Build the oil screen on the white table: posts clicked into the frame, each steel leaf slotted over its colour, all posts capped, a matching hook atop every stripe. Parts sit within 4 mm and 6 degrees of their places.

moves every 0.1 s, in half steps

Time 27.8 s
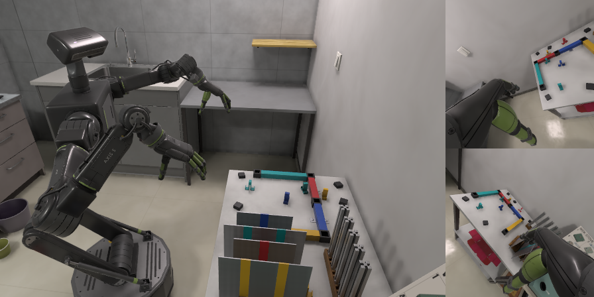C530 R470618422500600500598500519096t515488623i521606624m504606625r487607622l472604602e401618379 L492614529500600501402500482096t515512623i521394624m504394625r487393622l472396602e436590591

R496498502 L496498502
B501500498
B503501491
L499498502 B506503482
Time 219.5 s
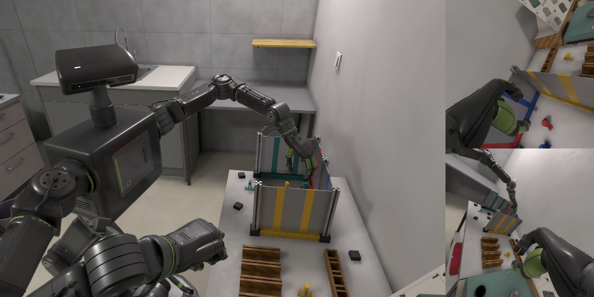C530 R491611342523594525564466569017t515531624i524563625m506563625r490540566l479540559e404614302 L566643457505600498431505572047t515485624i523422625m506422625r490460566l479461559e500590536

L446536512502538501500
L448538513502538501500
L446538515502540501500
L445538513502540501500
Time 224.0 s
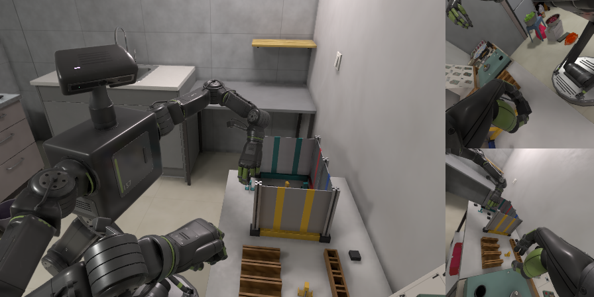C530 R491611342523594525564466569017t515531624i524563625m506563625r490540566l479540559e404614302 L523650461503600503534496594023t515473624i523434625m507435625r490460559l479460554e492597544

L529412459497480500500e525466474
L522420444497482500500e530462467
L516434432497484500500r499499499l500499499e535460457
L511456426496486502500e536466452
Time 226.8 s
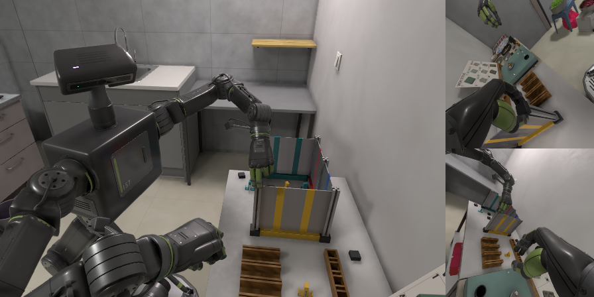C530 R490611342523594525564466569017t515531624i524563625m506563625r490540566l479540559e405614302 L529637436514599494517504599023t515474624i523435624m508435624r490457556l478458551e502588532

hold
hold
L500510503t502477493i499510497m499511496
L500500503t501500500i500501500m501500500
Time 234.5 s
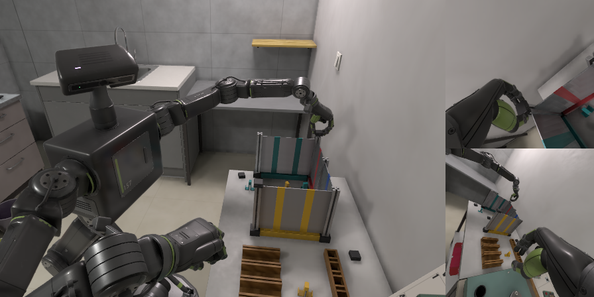C530 R490611342523594525564466569017t515531624i524563625m506563625r490540566l479540559e404614302 L603632516503598521401500512023t515472624i523433625m505434625r490458556l478459551e505592530

hold
L497504500501506498500
L496510502502510497500
L496510502
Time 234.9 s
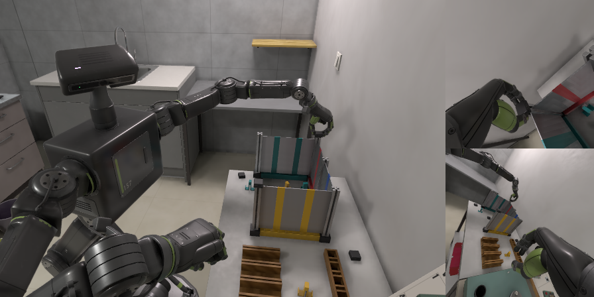C530 R491611342523594525564466569017t515531624i524563625m506563625r490540566l479540559e404614302 L603634516505597522401501516023t515472624i523433625m505434625r490458556l478459551e504593532

L497508500500502500500
hold
L498500499t503459480
hold
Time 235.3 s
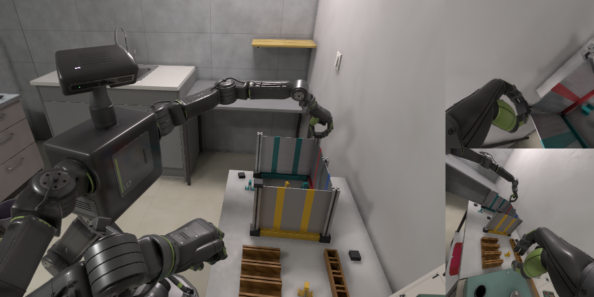C530 R491611342523594525564466569017t515531624i524563625m506563625r490540566l479540559e404614302 L603635516505597522401501517023t515472624i523434625m505434625r490458556l478459551e504594532

L497500500
hold
L497504500
L497508500
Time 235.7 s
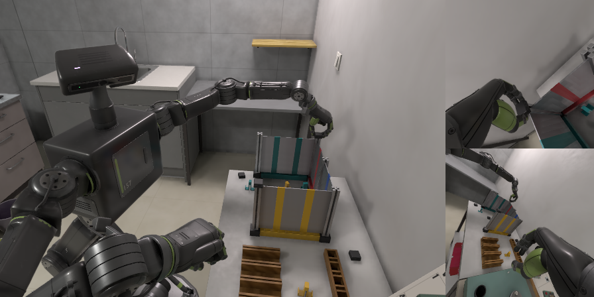C530 R490611342523594525564466569017t515531624i524563625m506563625r490540566l479540559e404614302 L603635516505597522401501517023t514472624i522434625m505434625r490458556l478459551e504594532

L497514500
L497520500
L496524502
L498526503
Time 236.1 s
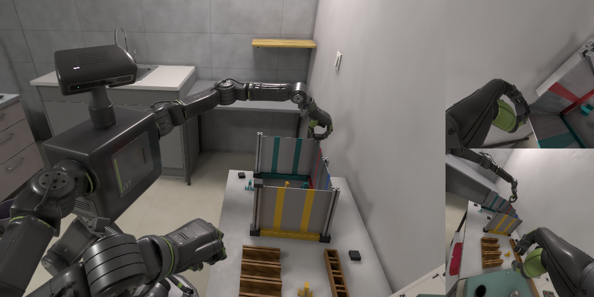C530 R490611342523594525564466569017t515531624i524563625m506563625r490540566l479540559e405614302 L603637516506597522401502517023t513472624i522434625m504434625r490458556l478459551e504595532

L498522503
Lt508459480m501521491
hold
hold
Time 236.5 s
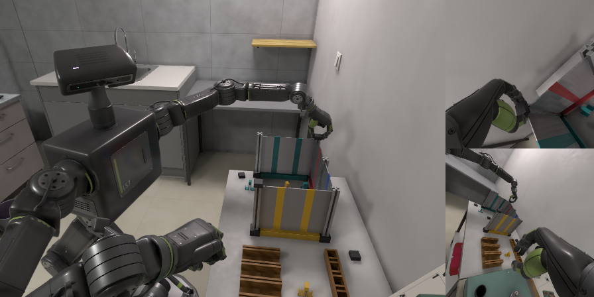C530 R490611342523594525563466569017t515531624i524563625m506563625r490540566l479540559e405615302 L603637516506597522401503516023t513472624i522434625m507434625r490458556l478459551e504595532

L498510503t503477493i499510497m499511496
L499500502t499500500i499500500m499500500
L499500502t499502500i500498500m498498500
L497496500t499504500i500496500m499496500
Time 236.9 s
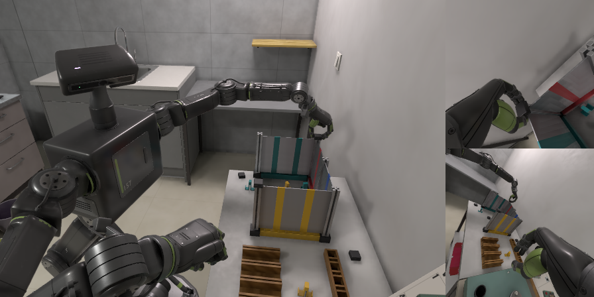C530 R491611342523594525564466569017t515531624i524563625m506563625r490540566l479540559e405615302 L603637516505597522401501517028t513475624i522432625m505432625r490458556l478459551e504595532

L496482502t500510499i500489500m499490500r500501502l500501501
L494466501500502500500t501510500i501489501m500491500r500503503l500501504
L488456499497508498500t502506500i501495500m501495500r500502506l500501503
L475456496494516498500i501500500r500501504l501501506
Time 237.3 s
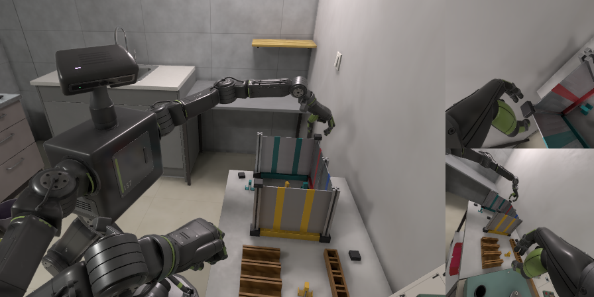C530 R491611342523594525564466569017t515531624i524563625m506563625r490540566l479540559e404614302 L602631516506598520402502520046t514484624i523423625m506423625r490460560l478460554e503593533

L455458493491524498500t501499500r500500503l501501504
L436462489490530497500r500500502l501501504
L422466486488534496500r500500502l500500502
L419472484485534496500r500500502
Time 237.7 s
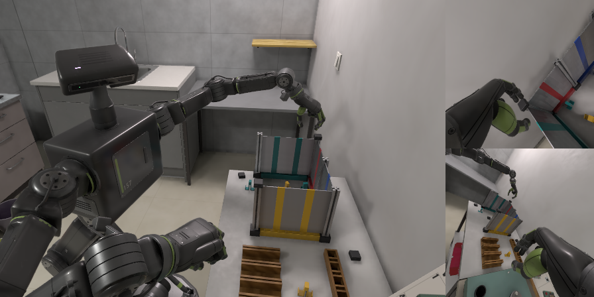C530 R490611342523594525564466569017t515531624i524563625m506563625r490540566l479540559e404614302 L588623513512599511409507541044t515483624i523424625m506424625r490460563l479461559e493595543

L419476484487534498500r500500502l500500501
L419476484487536498500r500500502
L419476484487536498500
L416478484487534498500
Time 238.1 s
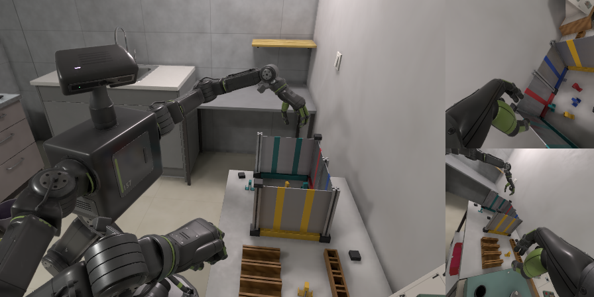C530 R491611342523594525564466569017t515531624i524563625m506563625r490540566l479540559e405615302 L571619509516599498423514562044t515483624i523424625m506424625r490460566l479461560e482600551

L416478484487534498500
L418476483486536499500
L419476484486536499500
L419478484485536496500
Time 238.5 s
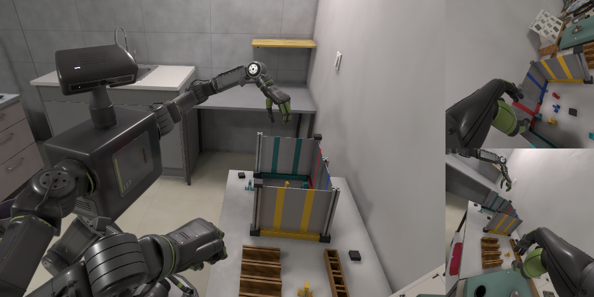C530 R491611342523594525564466569017t515531624i524563625m506563625r490540566l479540559e405615302 L554614505516597484441522578044t515483624i523424625m506424625r490460566l479461560e472604556

Re502500501 L419478484485536496500e466524512
L419480484487534498500
L425482483488532499500
L432490486488530499500
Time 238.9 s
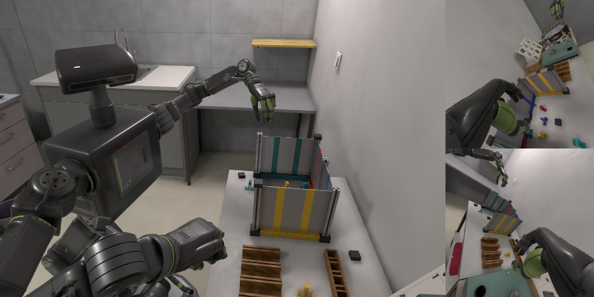C530 R490611342523594525564466569017t515531624i524563625m506563625r490540566l479540559e405615302 L538611502513595472462531587044t515483624i523424625m506424625r490460566l479461560e464609558

L448498489490524500500
L468504493493516500500
L485504496497508500500
hold
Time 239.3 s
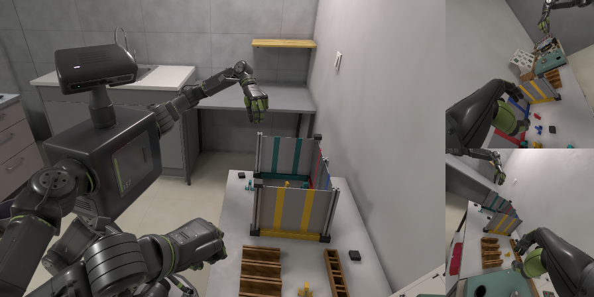C530 R490611342523594525564466569017t515531624i524563625m506563625r490540566l479540559e405615302 L532611501511594467472535589044t515483624i523424625m506424625r490460566l479461560e461611559

L498500499
hold
hold
B500500504
B500499511
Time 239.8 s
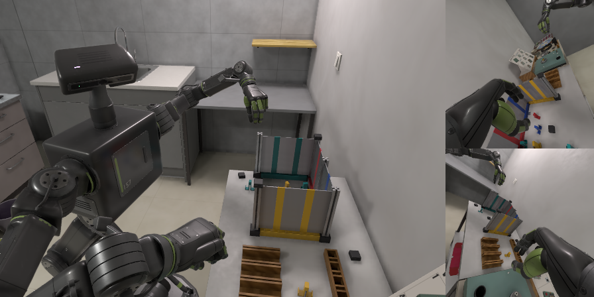C530 R491611343523594525563466570017t515531624i524563625m506563625r490540566l479540559e405615302 L531611501511594467471535589044t515483624i523424625m506424625r490460566l479461560e461611559

B499498519
B499498527
B499498535
B499497542
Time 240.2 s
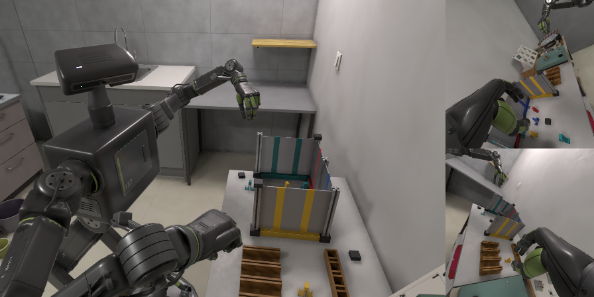C530 R498611349521594527557466575017t515531624i524563625m506563625r490540566l479540559e415615302 L524611511514594468463535586044t515483624i523424625m506424625r490460566l479461560e450611562

B499496549
B499495555
B498495561
B498495566
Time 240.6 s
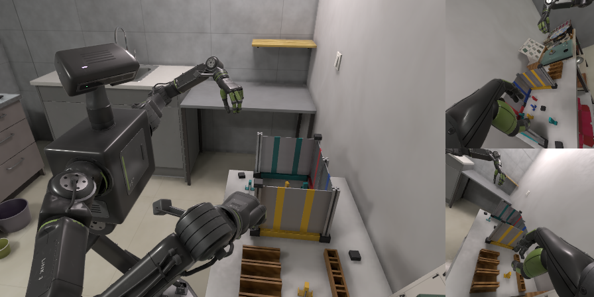C530 R510611363515594530543466583017t515531624i524563625m506563625r490540566l479540559e435615302 L509611527519594471449535579044t515483624i523424625m506424625r490460566l479461560e428611565

B498495571
B498494575
B498494578
B499494581
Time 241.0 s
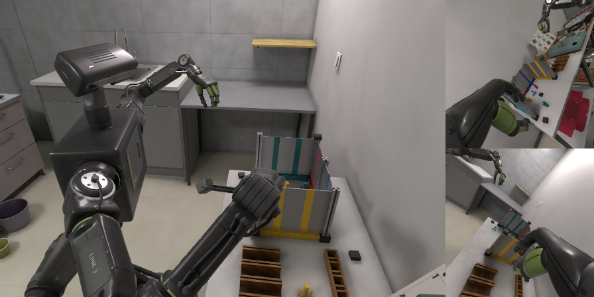C530 R522611385508594533523466591017t515531624i524563625m506563625r490540566l479540559e462615308 L484611544525594476432535565044t515483624i523424625m506424625r490460566l479461560e398611563

B499494583
B498493584
B497493585
B498493585
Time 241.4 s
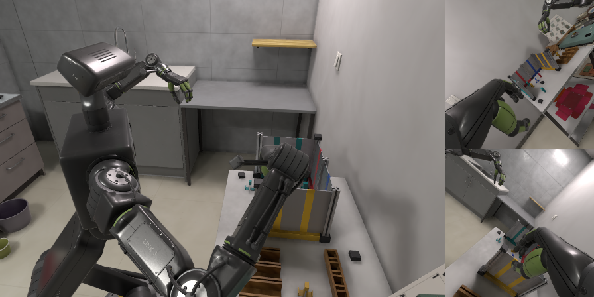C530 R530611412500594534500466594017t515531624i524563625m506563625r490540566l479540559e491615322 L453611556530594483418535546044t515483624i523424625m506424625r490460566l479461560e365611553

B498494583
B498494581
B498494578
B499494575
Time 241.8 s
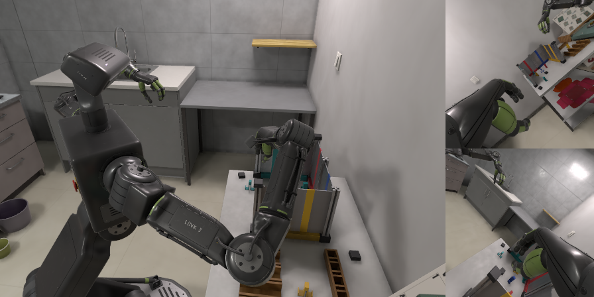C530 R530611439492594533477466591017t515531624i524563625m506563625r490540566l479540559e514615342 L421611560533594491410535525044t515483624i523424625m506424625r490460566l479461560e336611536

B498494571
B498495566
B498496560
B499496555
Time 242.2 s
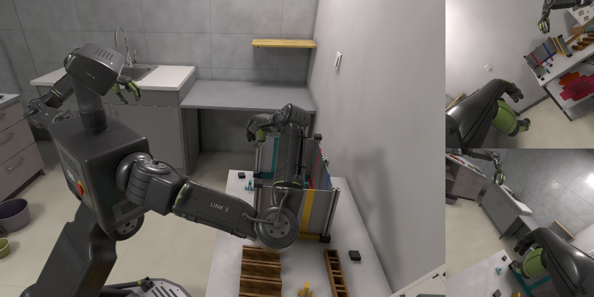C530 R526611459485594531460466585017t515531624i524563625m506563625r490540566l479540559e529615363 L395611558535594497407535508044t515483624i523424625m506424625r490460566l479461560e316611517

B499496548
B499497542
B499497534
B499498526
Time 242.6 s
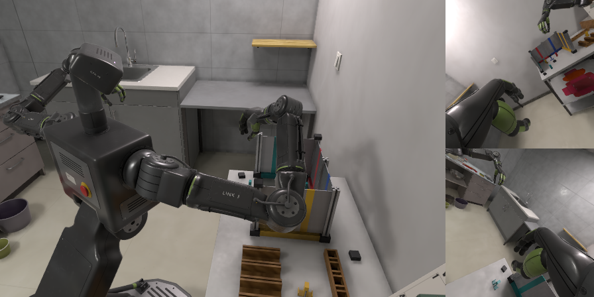C530 R522611471482594529450466580017t515531624i524563625m506563625r490540566l479540559e536615377 L380611554535594501406535496044t515483624i523424625m506424625r490460566l479461560e305611503

B500498518
B500499511
hold
hold
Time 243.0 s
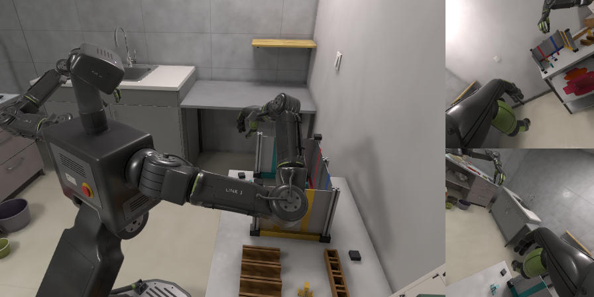C530 R520611474481594528448466578017t515531624i524563625m506563625r490540566l479540559e538615382 L377611553535594502406535494044t515483624i523424625m506424625r490460566l479461560e303611498

hold
hold
R512500487498504499500t500490500i500510500m500510500
R529500475498508499500t500485500i500515500m500515500
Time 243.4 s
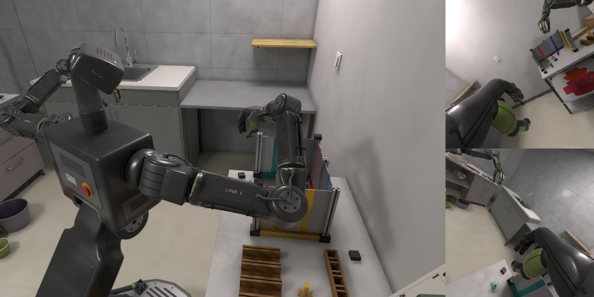C530 R522611473482594528450467580026t515527624i524567625m506567625r490540566l479540559e538614380 L377612553535594502406535494044t515483624i523424625m506424625r490460566l479461560e303611498

R550506457498512496500
R565512444496518495500
R576516437494520495500
R582518434492522494500
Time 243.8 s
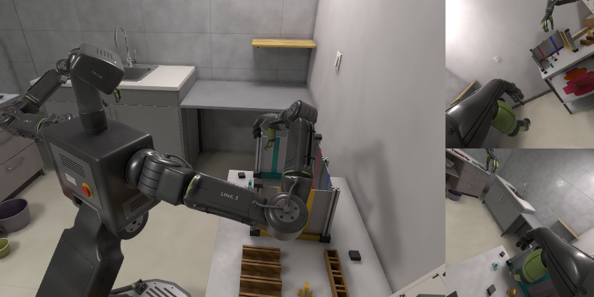C530 R537614461489596527459471587047t515516624i524578625m506578625r490540566l479540559e535611368 L377611553535594502406535494044t515483624i523424625m506424625r490460566l479461560e303611498

R587518435493522492500
R589518439493520492500
R589518442492520494500
R589516442494520495500
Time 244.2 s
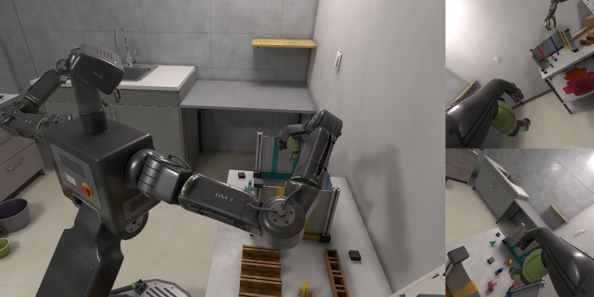C530 R556618448497597524472477593047t515516624i524578625m506578625r490540566l479540559e531606359 L377611553535594502406535494044t515483624i523424625m506424625r490460566l479461560e303611498

R589516442494518495500
R589516442492518494500
R589514442492518494500
R589512442492516494500
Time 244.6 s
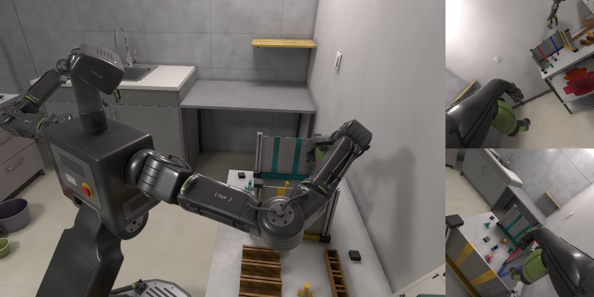C530 R576621436503598519484482597047t515516624i524578625m506578625r490540566l479540559e530605357 L377611552535594502406535494044t515483624i523424625m506424625r490460566l479461560e303611498

R588514441493514492500
R584516438492514494500
R581524436492514494500
R576538440492512494500e510506520
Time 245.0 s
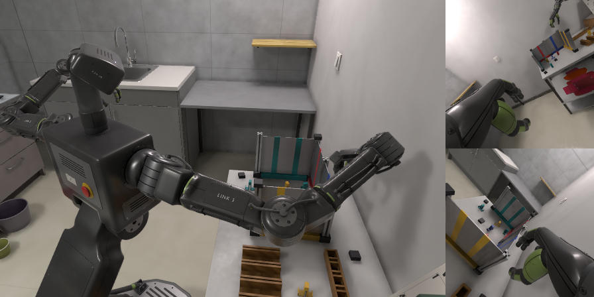C530 R594626422509599514494487599047t515516624i524578625m506578625r490540566l479540559e532608362 L377611553535594502406535494044t515483624i523424625m506424625r490460566l479461560e303611498

R568556446492512494500
R557572455494510495500
R543588463494510495500
R535596471492508494500
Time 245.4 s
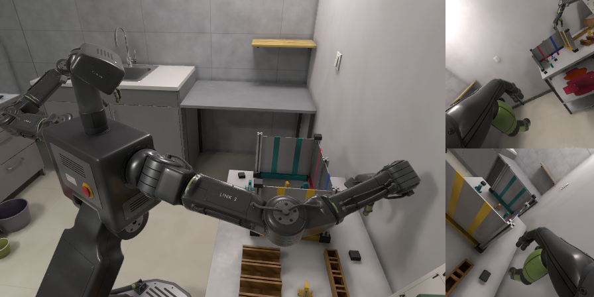C530 R606643413513599509501491600047t515516624i524578625m506578625r490540566l479540559e533610364 L377611553535594502406535494044t515483624i523424625m506424625r490460566l479461560e303611498

R524602478492508494500
R516602485495508494500
R512604487495508494500
R509604492495506494500
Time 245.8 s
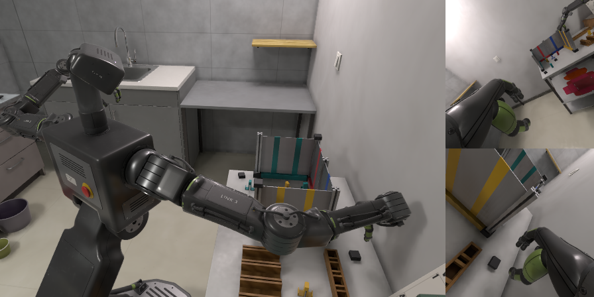C530 R610665409517598504506495600047t515516624i524578625m506578625r490540566l479540559e532615364 L377611552535594502406535494044t515483624i523424625m506424625r490460566l479461560e303611498

R505600496494506495500
R501590498494504495500e498526509
R500568500495504496500e500516507
R499546502498502496500e499516504
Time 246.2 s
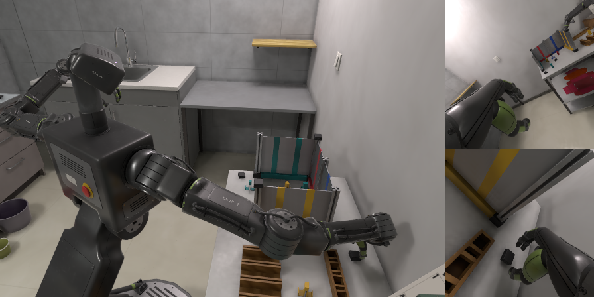C530 R611683409520598499510499600047t515516624i524578625m506578625r490540566l479540559e532621366 L377611553534594502406535494044t515483624i523424625m506424625r490460566l479461560e303611498

R499522502
hold
hold
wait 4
R499496502
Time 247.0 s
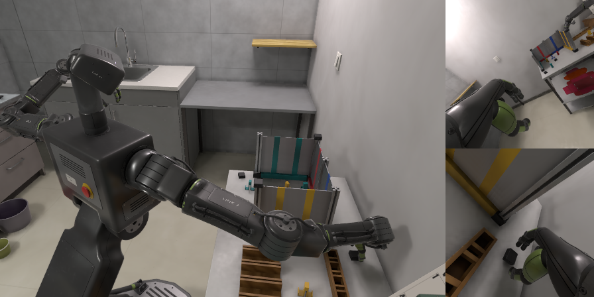C530 R611685409521598499509499600047t515516624i524578625m506578625r490540566l479540559e532623366 L377611552535594502406535494044t515483624i523424625m506424625r490460566l479461560e303611498

hold
hold
hold
R494512501t500506500i500495500m500495500
R492526501
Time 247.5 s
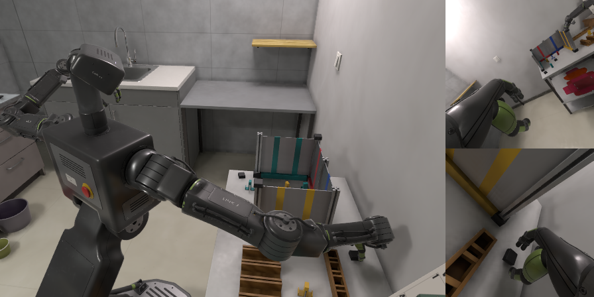C530 R610686409521598499509499600046t515516624i524577625m506577625r490540566l479540559e532623366 L377611553535594502406535494044t515483624i523424625m506424625r490460566l479461560e303611498

R494528501m500495500
R497518500t500504500i500495500m500495500
Rt500504500m500495500
R499500502i500495500m500495500
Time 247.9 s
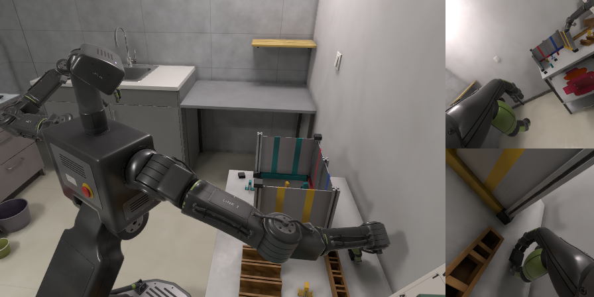C530 R610690409521598499509499600033t515523624i524570625m506570625r490540566l479540559e531625366 L377611552534594502406535494044t515483624i523424625m506424625r490460566l479461560e303611498

Rt500504500i500495500m500495500
Rt500504500m500495500
Rt500499500i500498500m500498500
R500496500t501516496i499493498m500493497r500500498l500500499
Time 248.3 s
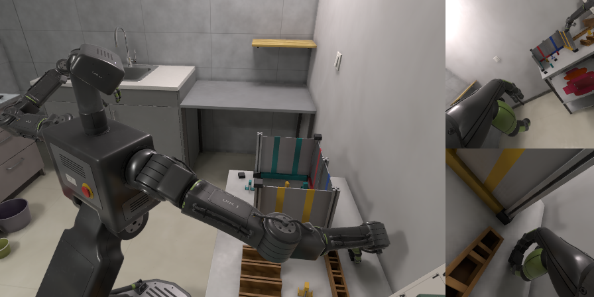C530 R610690410521598499509499600028t515523625i524567625m506566626r490540566l479540559e532625366 L377611553535594502406535494044t515483624i523424625m506424625r490460566l479461560e303611498

R500482500t503533488i498486495m499486493r500500497l500500497
R500460500499502502500t505544479i497480492m499480490
R500432500t505542480r500500497
R498412503500502500500t505542480i498479492m499479490r500500497l501500498
